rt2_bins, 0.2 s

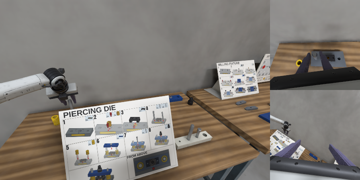R 371 -129 1395, 67 74 -7, 69 -59 42, 128. L 486 665 1003, 35 43 -83, 78 -63 0, 40. Base. Head 28 28. Camera 151 43 1399, 78 41 -47, 47 -88 0

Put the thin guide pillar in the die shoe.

0 128 128 128 128 128 128 0 128 128 142 128 128 128 175 128 128 128 128 128
